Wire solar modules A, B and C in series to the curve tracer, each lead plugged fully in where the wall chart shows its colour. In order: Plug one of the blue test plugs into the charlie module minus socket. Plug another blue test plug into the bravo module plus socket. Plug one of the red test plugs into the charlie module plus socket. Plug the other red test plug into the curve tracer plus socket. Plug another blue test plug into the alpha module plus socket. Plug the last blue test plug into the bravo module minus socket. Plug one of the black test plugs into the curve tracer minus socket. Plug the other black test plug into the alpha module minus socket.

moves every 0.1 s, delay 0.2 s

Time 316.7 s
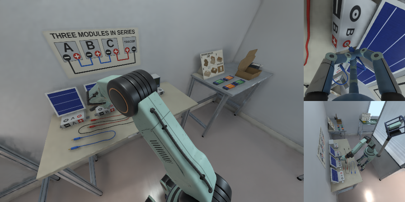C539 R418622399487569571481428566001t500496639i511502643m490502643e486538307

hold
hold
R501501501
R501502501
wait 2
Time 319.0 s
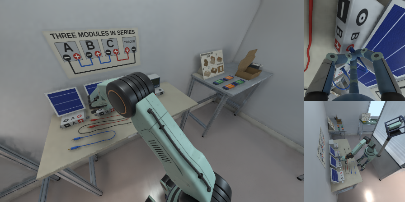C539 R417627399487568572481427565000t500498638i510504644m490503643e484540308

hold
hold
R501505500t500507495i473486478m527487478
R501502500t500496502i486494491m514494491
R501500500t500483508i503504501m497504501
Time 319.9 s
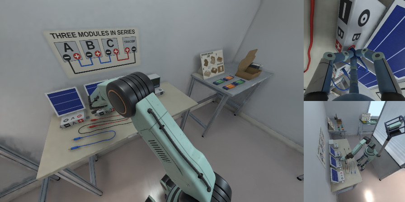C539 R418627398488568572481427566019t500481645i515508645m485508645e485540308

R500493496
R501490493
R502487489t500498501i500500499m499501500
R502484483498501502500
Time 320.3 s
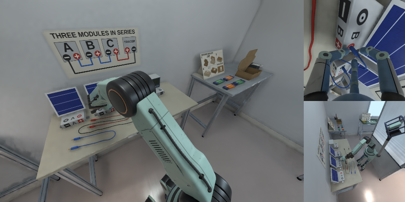C539 R418625397488569572481427566031t500477646i521512647m479512647e486538306

R502482479496502505500t500499500
R501485480492506510500
R499491485488511514500
R498495488485514517500
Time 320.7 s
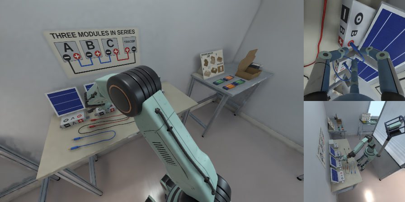C539 R419618389485571569487429569033t500475647i521512646m479513647e490531301

R497497489484515518500
R496499490483515518500
R495500491483516518500
R495502492483516518500
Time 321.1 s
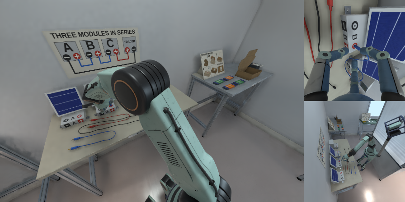C539 R417616383479580556519447583033t500475647i521512646m479513647e494529301

R495503493483516517500
R495503494483516516500
R495504493482517517500
R495505494483516517500
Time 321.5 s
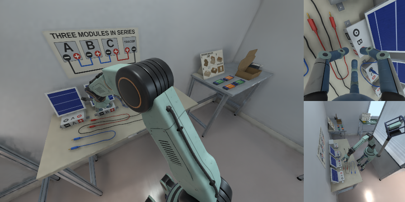C539 R415617380469585541550478584033t500475647i521512646m479513647e495529302

R494506494483516516500
R494506494482517515500
R494506494482518515500
R494507494482518515500
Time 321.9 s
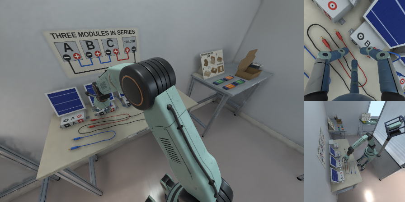C539 R412619377456585529571513569033t500475647i521512646m479513647e496529304

R494507494483518515500
R494508494483518514500
R494508495483518513500
R494508495482519513500
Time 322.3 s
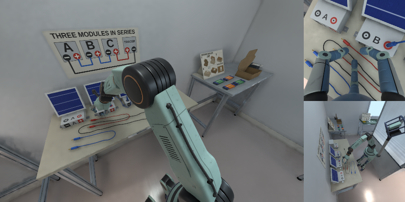C539 R409622374444581520580545540033t500475647i521512646m479513647e497530306

R493508495483519513500
R493509496484517511500
R493509497487514509500
R493511498491510506500
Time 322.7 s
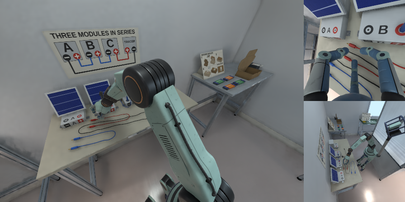C539 R406626371435574517575566503033t500475647i521512646m479513647e496532308

R493511499495505503500
R495506500497502501500
hold
R500500500
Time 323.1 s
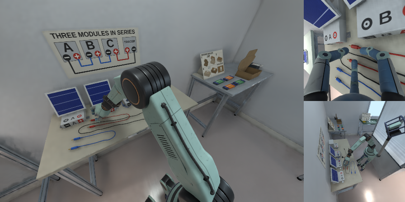C539 R403630371431571517569571485033t500475647i521512646m479513647e494534310

hold
R499501500t500499500i501500501
R495504501500501500500
R490508501500502500500
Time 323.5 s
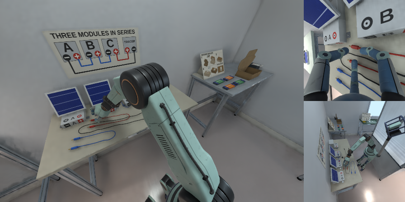C539 R403630371431571516569571485033t500475647i521512646m479513647e494534310

R487511502500502500500
R485513503500502501500
R486513503501502501500
R488511502
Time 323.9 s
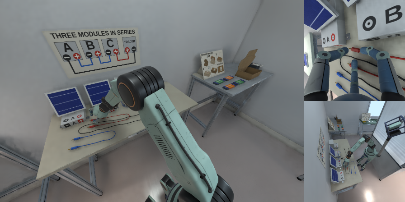C539 R397635372432571518568571482034t500475647i522512647m479513647e490538312

R491508502
R494506502500500500500t500504500i496498500m503498500
R497504500t500507498i490494496m509494496
R500503499t500504500i495497500m504497500
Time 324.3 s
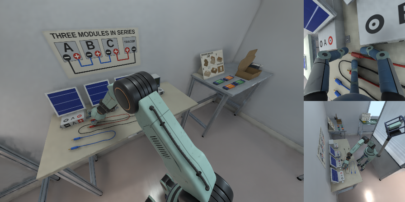C539 R393639373432570519568571482033t500475647i522512647m479513647e486542313

R501503498500497500500t500503499i495497498m504497498
R501503498500494500500t500510496i487493493m512493494
R501503499500491500500t500520490i475487484m524486485
R501502499500490500500t500518491i478488485m523488486
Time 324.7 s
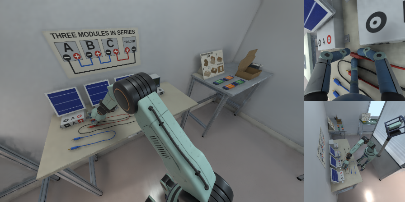C539 R393640372431570516569571485016t500482645i513506644m486507644e486543314

R500501500500494500500t500508496i483494490m517493490
R500500500i483494489m518494488
Rt500506497i482494488m519493488
Rt500506496i481493487m520493487
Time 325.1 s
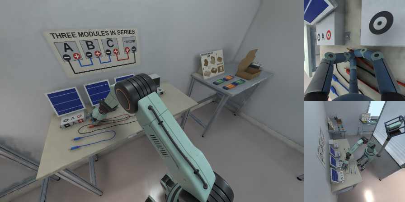C539 R394641372430571510570571492003t500493640i510501642m489502643e486544316

Rt500507496i480493487m521493486
Rt500508495i479492486m521492485
R500499499i478492485m522491484
R501494499t500509494i477491484m523491483
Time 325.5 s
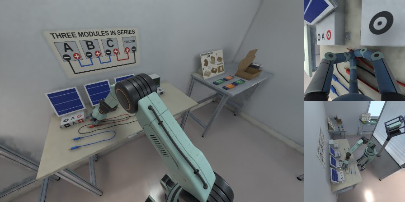C539 R394641372430571510570571492002t500493640i510501642m489502643e486544316

R504487497501500501500t500510494i477491483m524491483
R512479492502498499500i476491482m525490482
R523475487504495496500t500511493i475490481m525490481
R537474484509491492500i474490480m526489480
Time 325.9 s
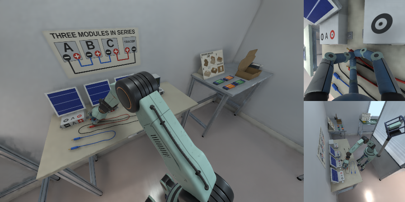C539 R396635370430570510570571494002t500494640i510501642m489502643e489540313

R549477483513487488500t500512492i474489479m527489478
R556480487516485485500i473489478m528488477
R558484493517485483500t500513491i472488477
R558487499517485482500m529488476
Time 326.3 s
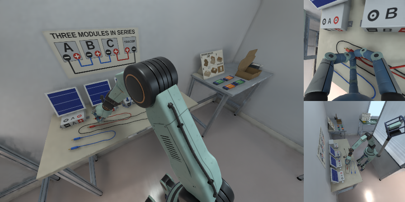C539 R415625363439578513579558518002t500494640i510501642m489502643e501526303

R556489505517485481500
R553490510517485480500
R550491515517485480500
R546492520517485480500
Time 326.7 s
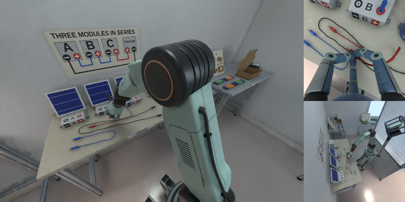C539 R440620365458588523583527548002t500494640i510501642m489502643e512518294

R543493524517485480500
R538494528517485480500
R534494533517485479500
R527495537516486479500
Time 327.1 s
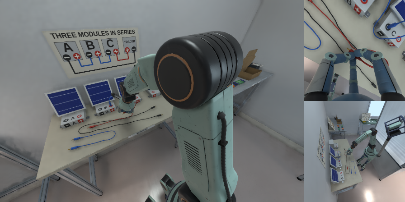C539 R459617375476589538572490569002t500494639i510501642m489502643e516516290

R522496542515485479500
R514497548515485479500
R508499553515485480500
R500502557515485481500
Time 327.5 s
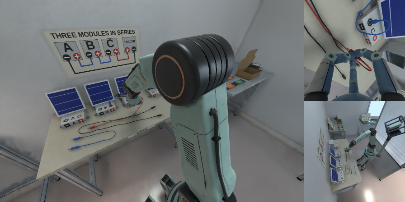C539 R469615393492584554547455576002t500494639i510501642m489502643e513518296

R493504559514486482500
R489507552511489487500
R488509544509492491500
R491510531
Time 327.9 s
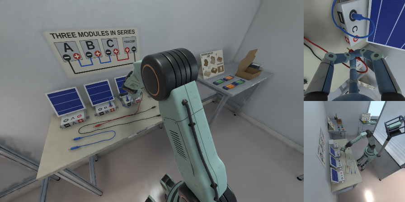C539 R468616417499574568518433573002t500494639i510501642m489502643e506527309

R495510519503499499500
R498506509
hold
hold
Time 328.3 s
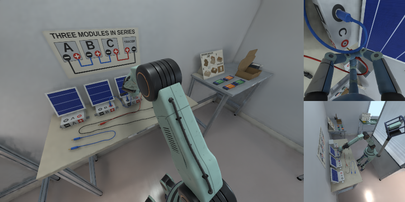C539 R465620426500570571512429570002t500494639i510501642m489502643e503533316

hold
R498502500502503503500
R498504499503506506500
R498505498502506506500
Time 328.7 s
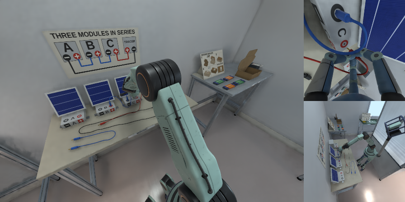C539 R465620427500569572515429568002t500494639i510501642m489502643e502534316

R499505498502504504500
R499506499501502502500
R500507500
R501505501
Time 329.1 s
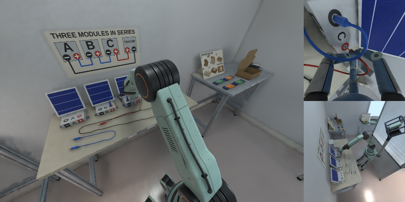C539 R464623426500567574524428565002t500494639i510501642m489502643e501534316

R502503502
hold
R501501501
hold
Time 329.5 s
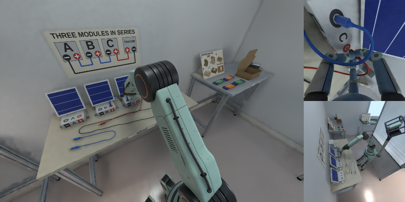C539 R465624426500567574524428565002t500494639i510501642m489502643e501535317

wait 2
R500501500
hold
R500501500
hold
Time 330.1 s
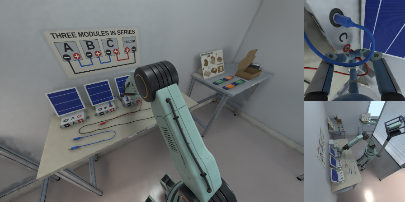C539 R465625427500567574524428565002t500494639i510501642m489502643e501535317

hold
R500501500
R500502499
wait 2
R499504500
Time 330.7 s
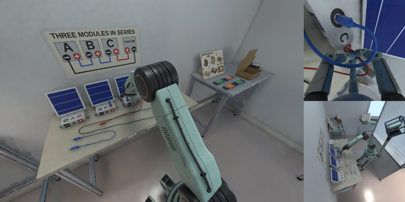C539 R465625426500567574524428565001t500495639i510501642m489502643e501535317

R499508500
R500510499
R500512499
R500511499
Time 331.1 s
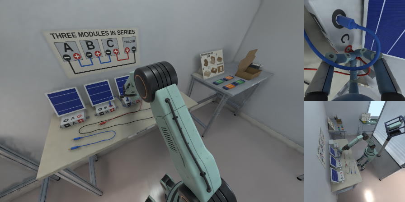C539 R465627426500567574524428565001t500496639i510502643m489503643e501536318

R499511499i471488476
R499511500t500509494
R500511500
hold
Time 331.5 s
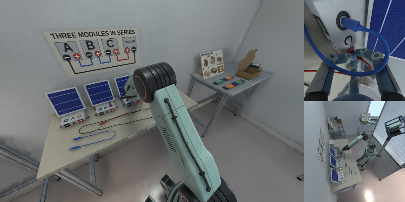C539 R464629426500567575524428565000t500498637i511502643m491505643e500537319

hold
hold
hold
hold
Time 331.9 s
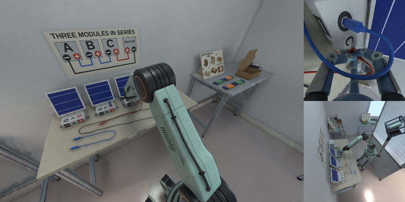C539 R464630426500567575524428565000t500499637i511502643m491505643e500537319

hold
R500504500t500507495i471487476m526485477
R500502500t500501500i480492485m518490486
R500500499t500487507i497502498m502499499
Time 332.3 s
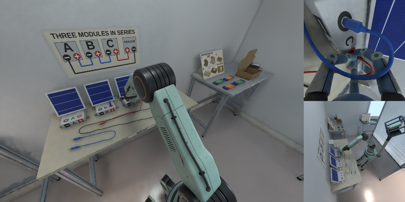C539 R464629426500567575524428565000t500499637i511502643m491505643e500537319

R500499499t500479509i508508503m490506503
R500498499t500481508i510510503m488508504
R500496499i510511504m487508504
R500496498t500492503i506507502m495503502
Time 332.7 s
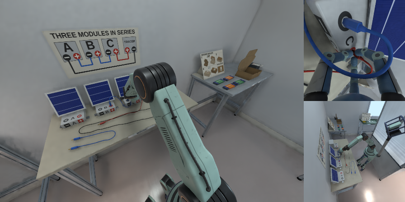C539 R465629426500567574524428565018t500484644i516507645m484509645e500536318

R500494496t500492502i501502500
R500491493i499499500m501499500
R499488489500501500500t500498501
R497483481499501501500t500501500
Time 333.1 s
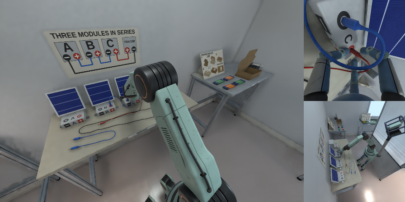C539 R465626424500567574524428565033t500475647i521513647m479512647e501534316

R495481474498502502500t500502500
R489483469494508505500
R481489468489513508500
R474495467484516510500t500501500
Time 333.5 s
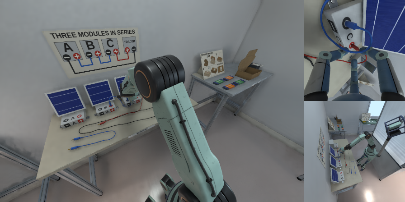C539 R462619414501570571531432566031t500476647i520512647m479511647e503528309

R471500469480516512500
R470503471477514513500
R471505473476512514500
R471506475475510515500
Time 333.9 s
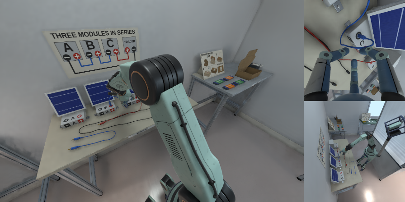C539 R451618399502587549556458571030t500477647i520512647m479511647e500529307

R473506477475508515500
R475507479475506515500
R476508480474505516500
R477508482474504517500
